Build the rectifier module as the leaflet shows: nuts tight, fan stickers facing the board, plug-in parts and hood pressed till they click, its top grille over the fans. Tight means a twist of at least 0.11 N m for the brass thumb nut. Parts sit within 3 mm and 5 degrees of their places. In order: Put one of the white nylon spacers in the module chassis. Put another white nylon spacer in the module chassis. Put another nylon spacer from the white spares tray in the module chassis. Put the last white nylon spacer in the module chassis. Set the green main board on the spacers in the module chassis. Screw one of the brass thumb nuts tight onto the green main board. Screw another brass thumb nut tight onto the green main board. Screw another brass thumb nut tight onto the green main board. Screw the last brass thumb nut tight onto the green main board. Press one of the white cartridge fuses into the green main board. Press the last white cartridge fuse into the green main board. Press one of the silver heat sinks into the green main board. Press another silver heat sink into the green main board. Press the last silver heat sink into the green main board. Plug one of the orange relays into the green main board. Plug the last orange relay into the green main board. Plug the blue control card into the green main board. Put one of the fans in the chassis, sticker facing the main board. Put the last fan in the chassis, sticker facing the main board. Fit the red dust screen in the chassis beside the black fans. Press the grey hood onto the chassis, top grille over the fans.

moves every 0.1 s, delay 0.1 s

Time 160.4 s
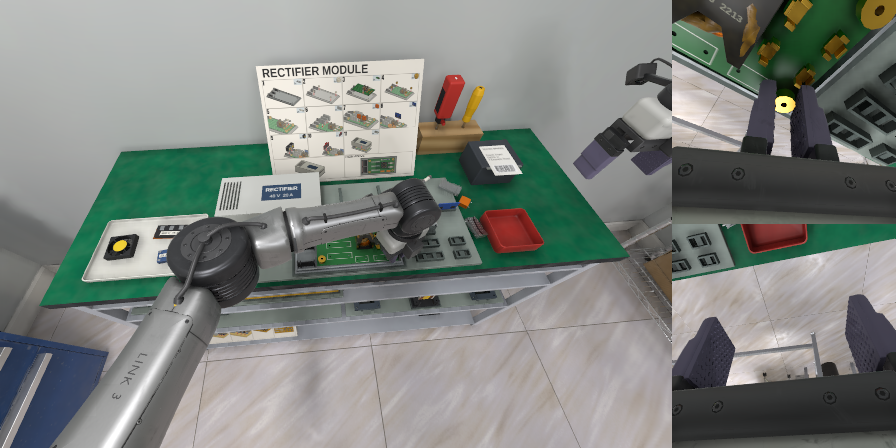C557 R615580329500600500600500508094e640560256 L533639319500600500586500551016e458585289

hold
hold
hold
hold
L500492500
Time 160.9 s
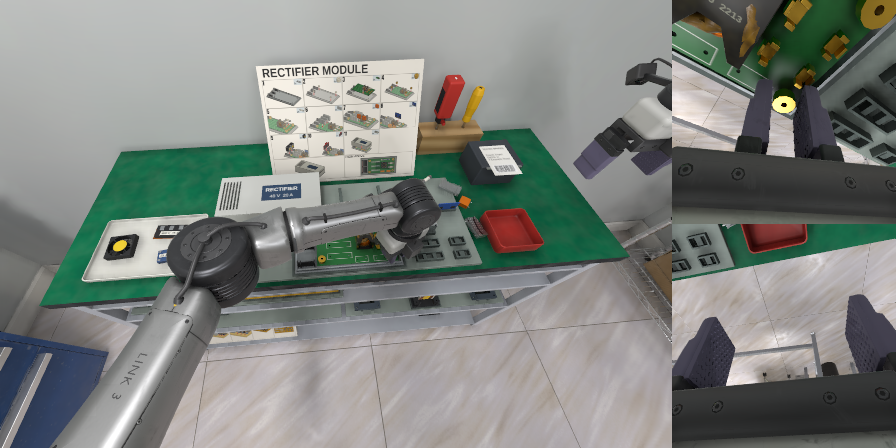C557 R615580329500600500600500508094e640560256 L533638319500600500586500551021e458585289

L500478500
L500471501
L500473501e499483502
L500481499e498488501
L500492499e498494500
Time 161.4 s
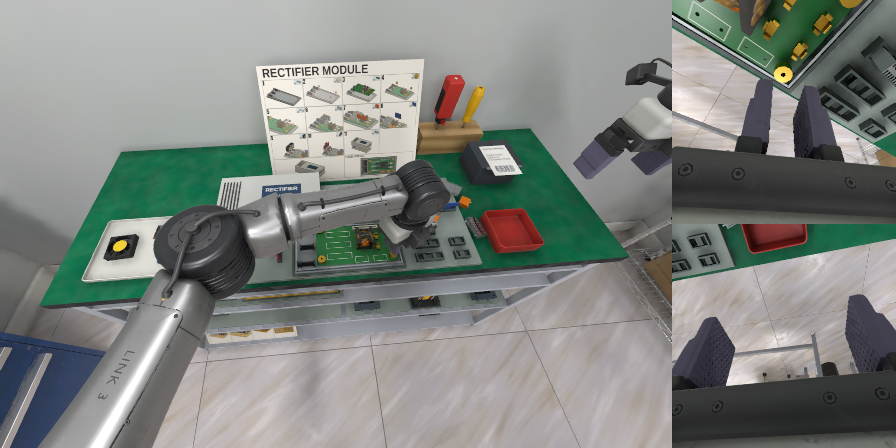C557 R615580329500600500600500508094e640560256 L533626319500600500586500551021e457578290

hold
hold
hold
B500500505
B500500519
B500500537
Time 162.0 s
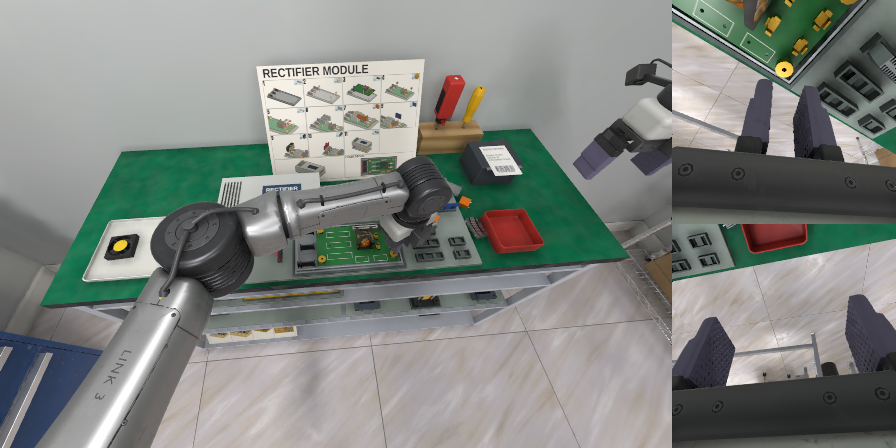C557 R615580329500600500600500508094e639560258 L533626319500600500586500551021e456578290

B500500551
B500500555
B500500550
B500500537
B500500518
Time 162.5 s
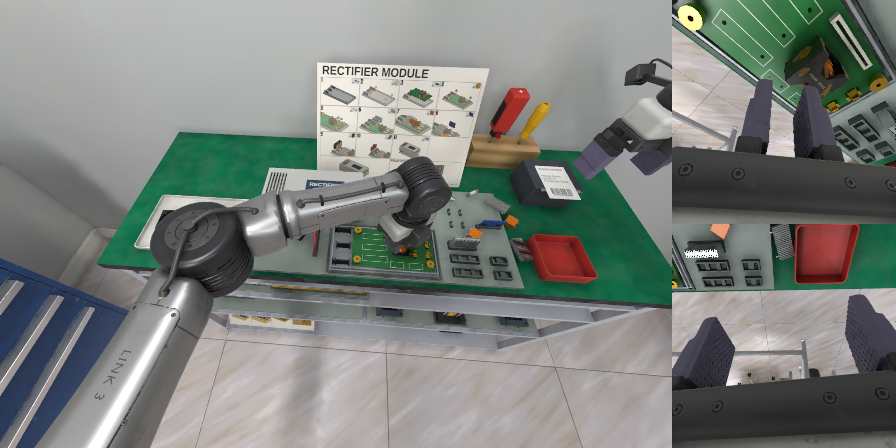C557 R615580329500600500600500508094e640560256 L533626319500600500586500551021e457578290

hold
hold
hold
hold
hold
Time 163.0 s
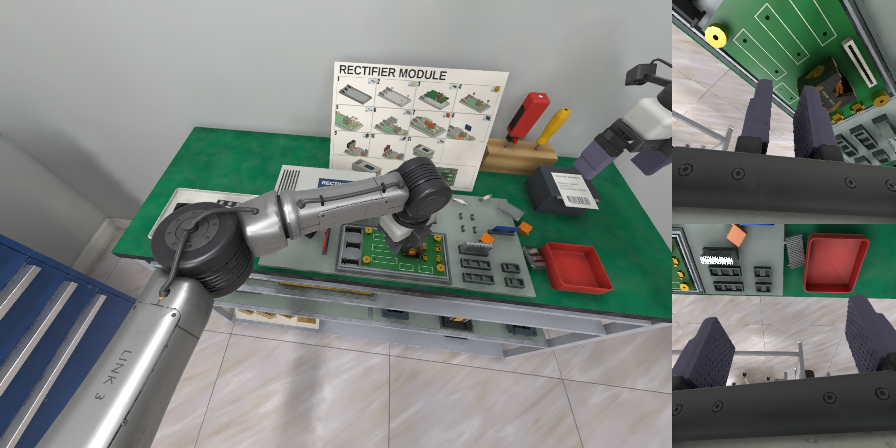C557 R615580329500600500600500508094e640560256 L533626319500600500586500551021e457578290

hold
R490518512497489496460 L475493502500499500500
R480536524494478492460 L450486504500498500500
R472543530493475491460 L436482506500497500500
R474542530492475492500 L437482505500497500500e442488498
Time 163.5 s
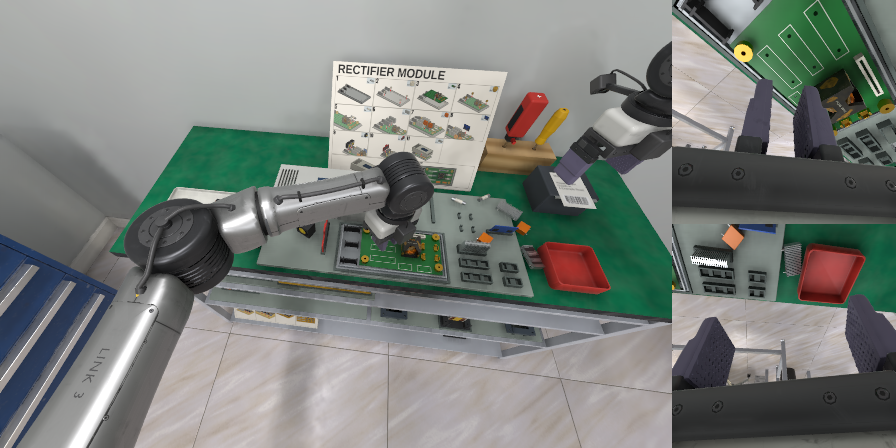C557 R610590336508600495595494529089e633563266 L519622320500600500585500553021e440576291

R478542528491475492460 L441483504500498500500
R478541528491475492460e466510534 L442483504499498500500
R475541529490475493460e461508534 L440482504499497500500
R475541529489476494467 L441484504
R477541527488477495500 L451494503500498500500
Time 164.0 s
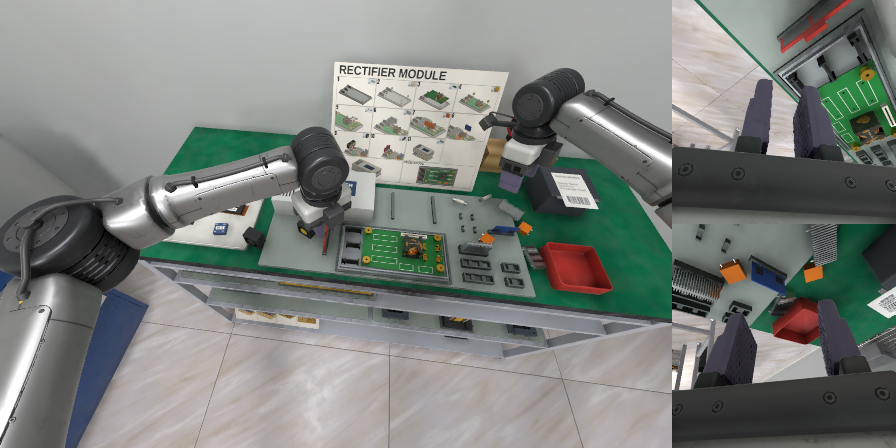C557 R595615353528595484567493574040e613568285 L484612323500600500582500557021e411571285

R480541524489480495500 L464501503
R487538516493487496500 L481504501
R495532507497494498500
R500518502
R501505501500499500500 L502500500
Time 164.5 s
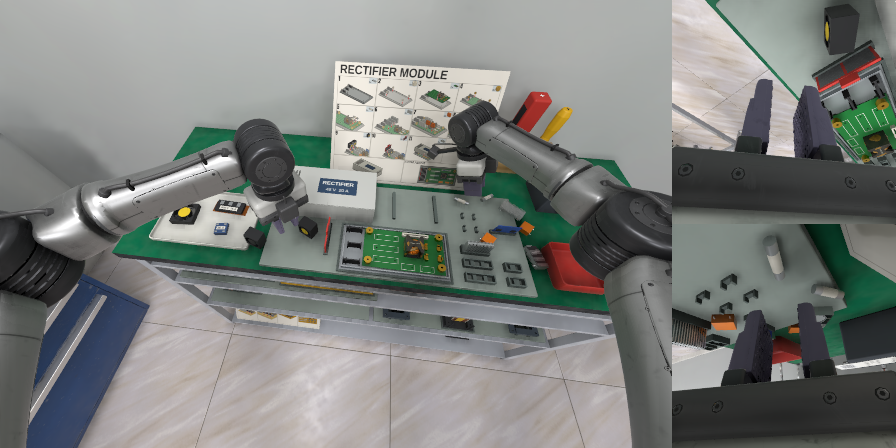C557 R589632360537590479549500587025e597578293 L474612323500600500582500558021e403572282

R500500501
hold
R500502500
R500511500
R499520499
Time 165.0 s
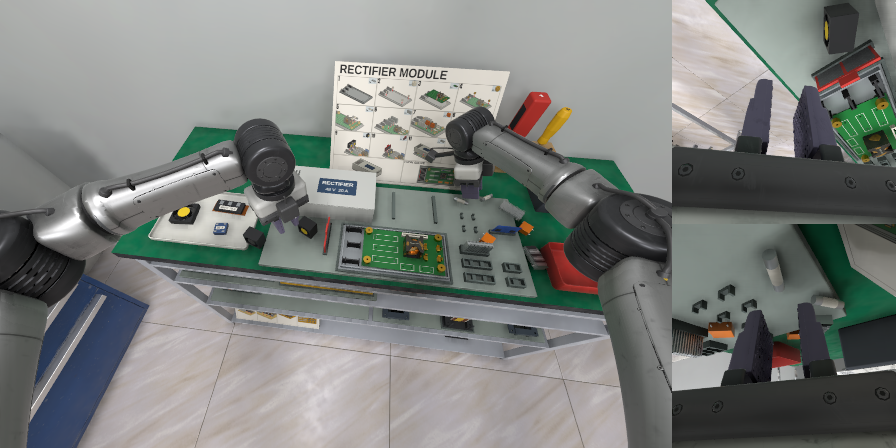C557 R589633361537591479549500587025e597579294 L474612324500600500582500558021e403571282

R498521499
R499516500
R500508500
hold
hold
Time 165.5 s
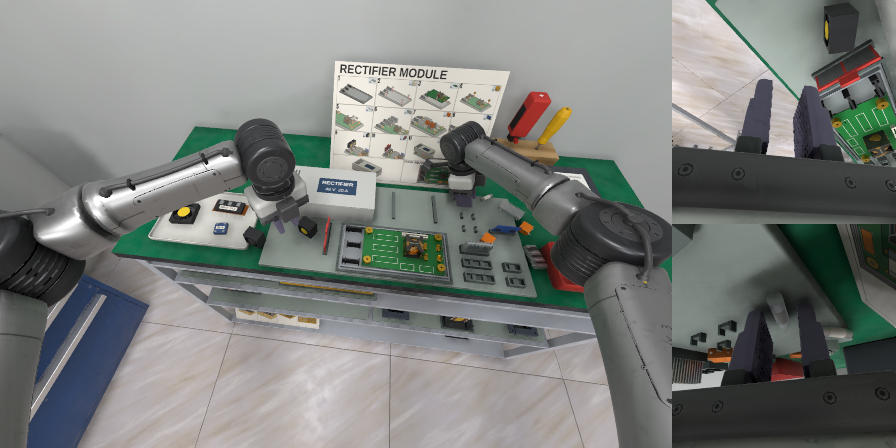C557 R589642360537590479549500587025e595582294 L474612324500600500582500558021e403571282

R500500500501500500475
hold
hold
hold
hold
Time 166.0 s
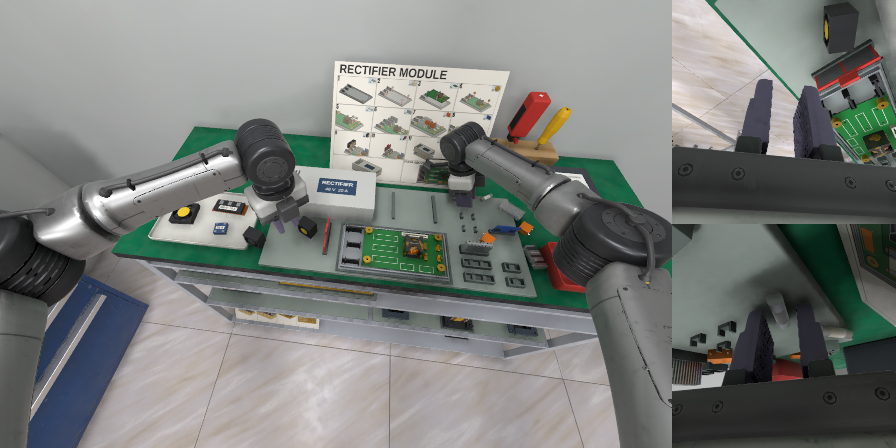C557 R589642360537591480549500587010e596582293 L474612324500600500582500558021e403571282

hold
hold
hold
R496485495500498500500e509488497
R490471488500496501500e519480493
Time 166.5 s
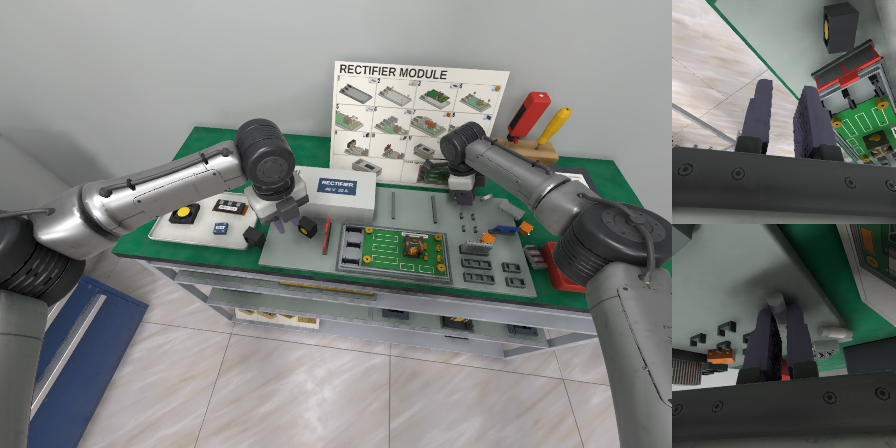C557 R587637359537591481547499588009e597581293 L474612324500600500582500558021e403572282

R481472476500493501500
R473483463499490500500
R468487457499488500500
R467488456499488501500
R467487458499488500500e511486494
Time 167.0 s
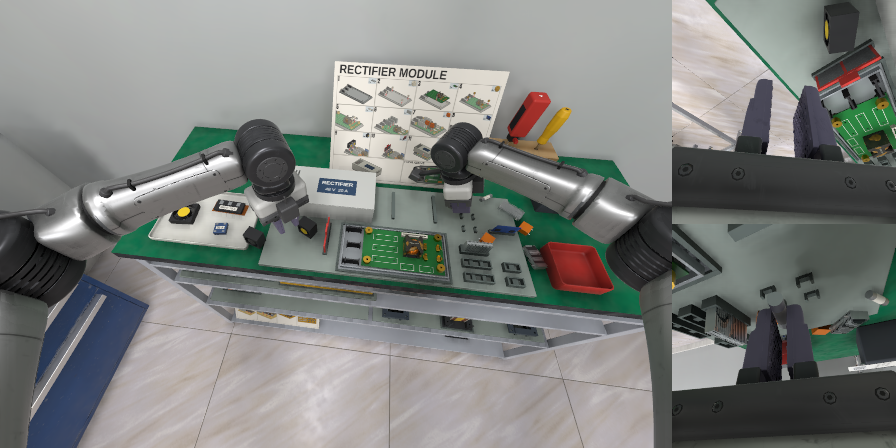C557 R573629341540591488530499595009e610575287 L474612324500600500582500558021e403572282

R468489459499488500500e504482499
R472497463499490500500e501490500
R477508470499492500500
R487520482
R495525494
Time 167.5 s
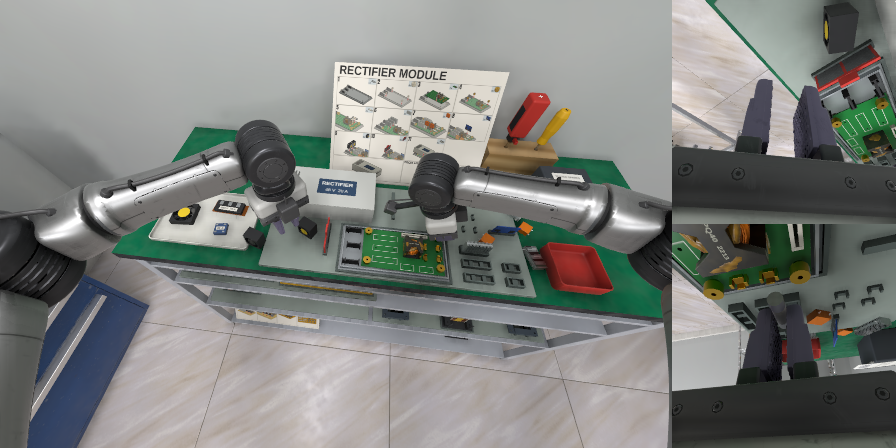C557 R560630324542591495514500599009e611572287 L474613324500600500582500558021e403572282

R499518499
R500506500500499500500
hold
hold
R500503500
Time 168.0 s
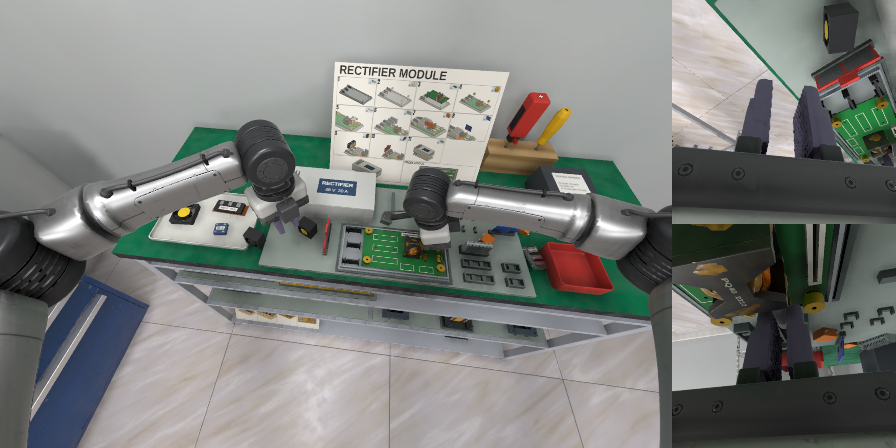C557 R560635324542591495513500599009e610574287 L474613324500600500582500558021e403572282

R500506499
R500507499
R500506500
R500507500
R500508500
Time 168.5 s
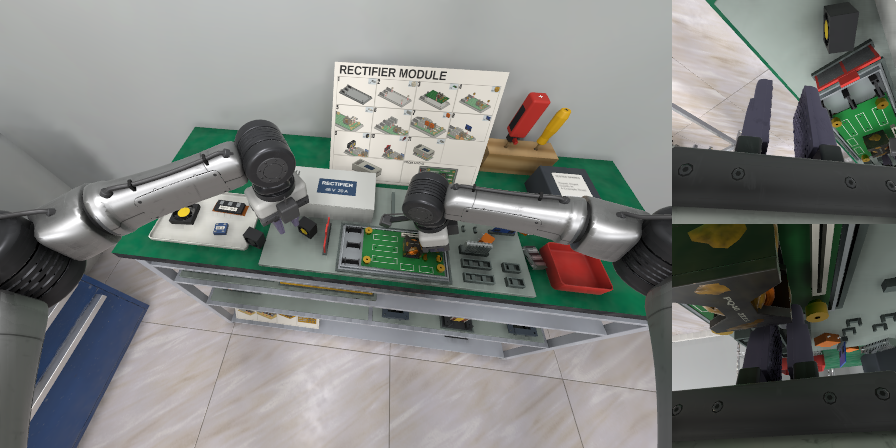C557 R560638323542591495513500599009e610576287 L474613324500600500582500558021e403572282

R500507500
R500505500
R500503500
R500502500
hold
R500501500
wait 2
R500501500500500500514
R500501500500500500505
hold
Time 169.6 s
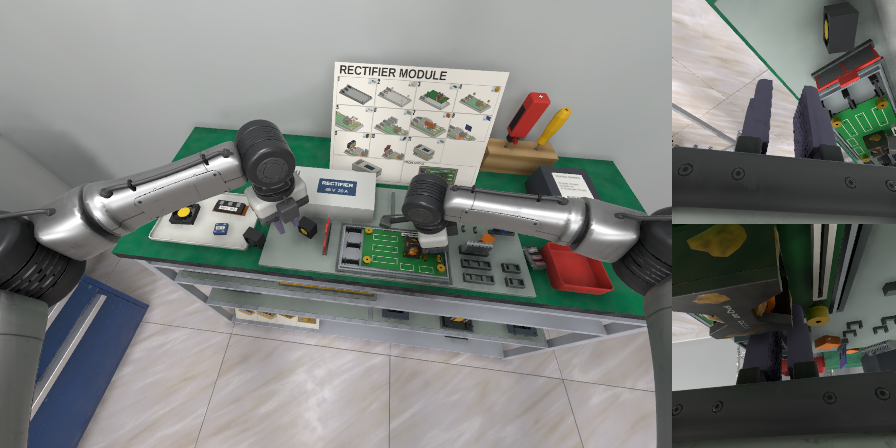C557 R560638323542591495513500599009e610576287 L474613324500600500582500558021e403572282

hold
hold
hold
hold
hold
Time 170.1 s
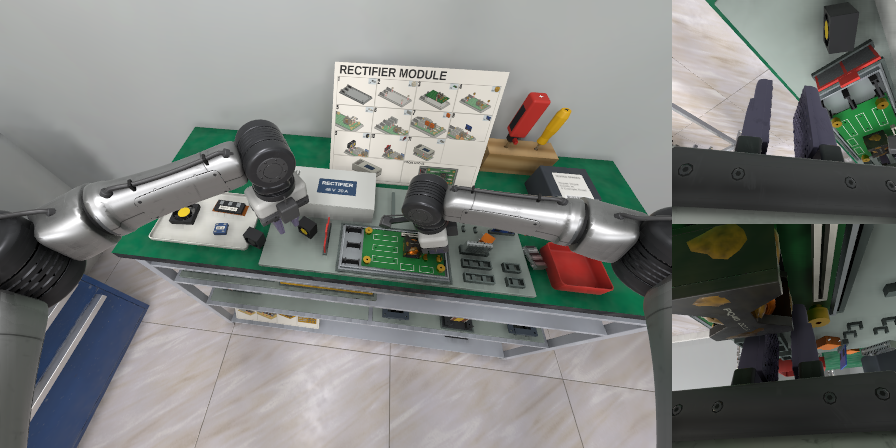C557 R560638323542591495513500599014e610576287 L474613324500600500582500558021e403572282

R500497500
R500490500
R504480504500499500500
R511473510500496500500
R522477520500492500510e512484493
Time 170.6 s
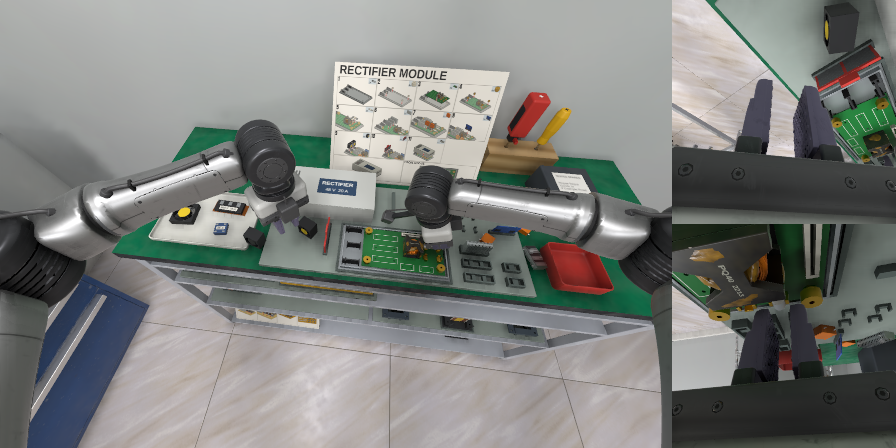C557 R562630325542591496510500599014e612573286 L474613324500600500582500558021e403572282

R534490531500488501500e514490491
R542499538500485501500e513496491
R544502540500484501500e511497492
R543502541500484500500
R543502541501484500500
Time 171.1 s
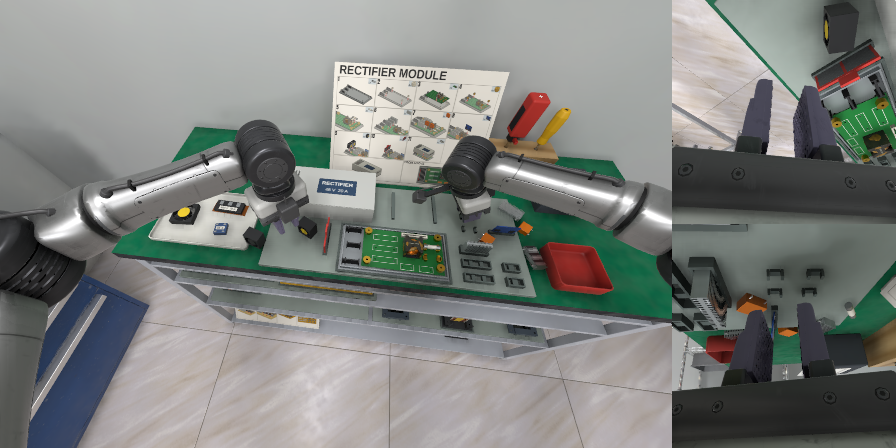C557 R584628345540592506484501599024e617569282 L474613324500600500582500558021e403572282

R543503540501483499500
R544503540501483499500
R539506536501485499500
R529511528501489499500
R518512517501493499500
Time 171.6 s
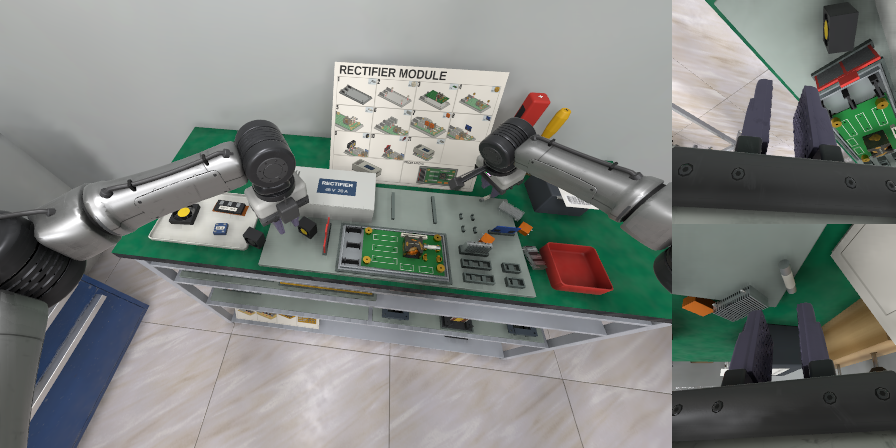C557 R605631365538591517458500591024e617572282 L474613324500600500582500558021e403572282

R507507507
hold
hold
hold
R499512499
R499523498500499500500
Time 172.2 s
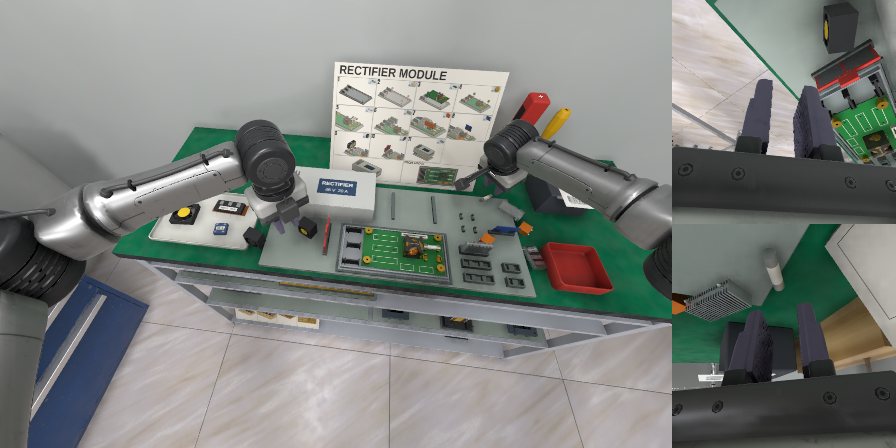C557 R607635366538591519455500589024e616574283 L474613324500600500582500558021e403572282

R499523498e498506500
R499516499
R500508500
hold
hold
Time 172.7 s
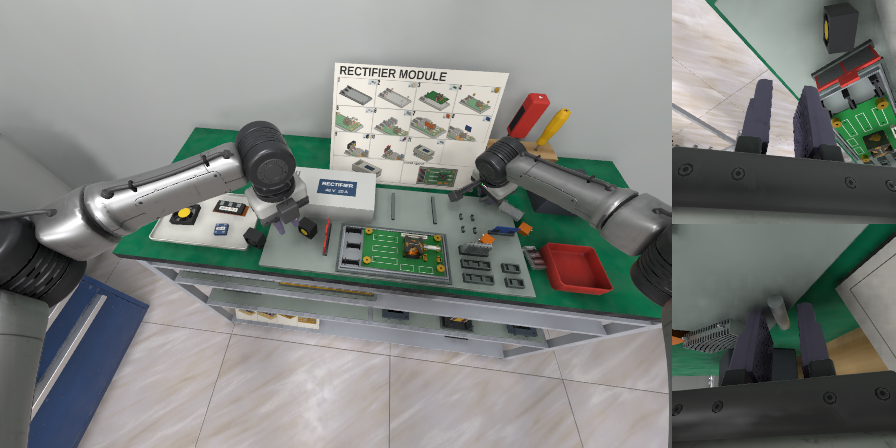C557 R607643366537591519454500589024e615577283 L474613324500600500582500558021e403572282

R500500500500500500476
hold
hold
hold
hold
hold
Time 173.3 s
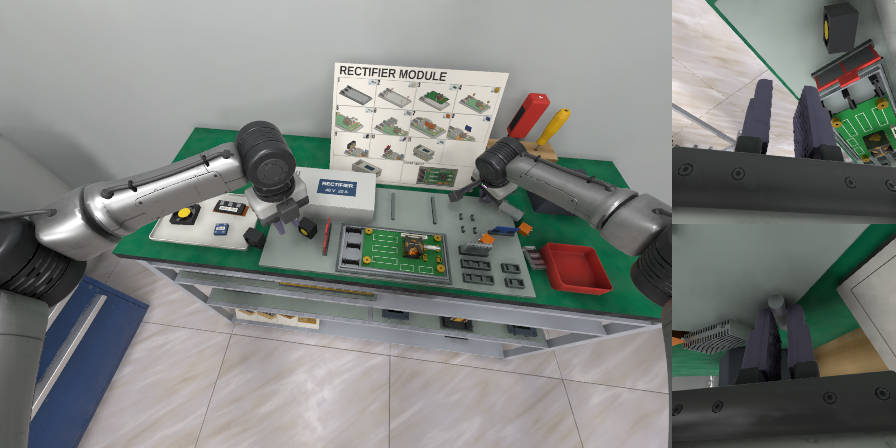C557 R607643366537591519454500589009e615577283 L474613324500600500582500558021e403572282

hold
hold
R493484493500503500500
R485470484500506501500
R473474472500510501500
R463486462499513501500
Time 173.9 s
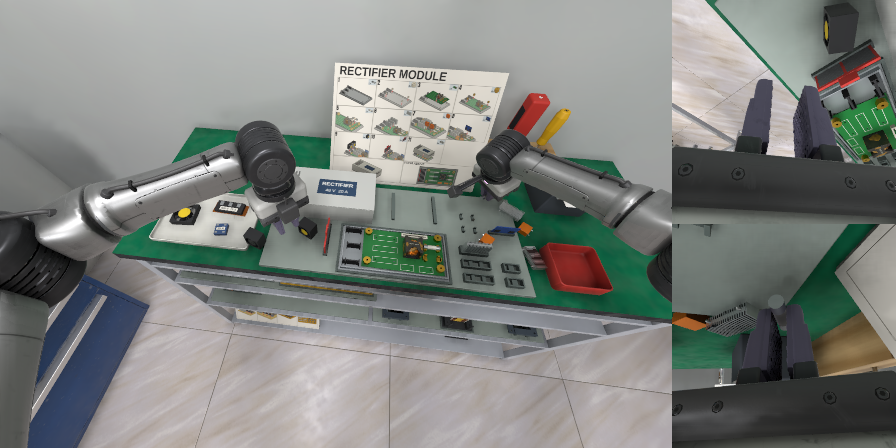C557 R600634359538591516462499593009e618573281 L474613324500600500582500558021e403572282

R458491456499515501500
R457491456499516501500e501494500
R458490456499516500500e498494503
R457490456499516500500e494496506
R457491456499516500500e491497507 Le500500500
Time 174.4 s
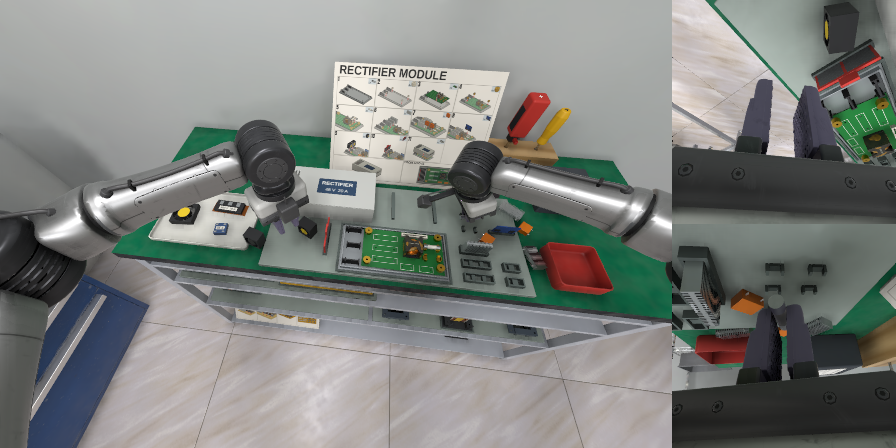C557 R577628336540591505490499599009e619570281 L474613324500600500582500558021e403572282

R457492456499516499500e488499509 Le500502500
R461498459499514499500e486501511
R467507466499512499500e484496511 Le500500500
R481519480499508499500e487501509
R493527492e492510505
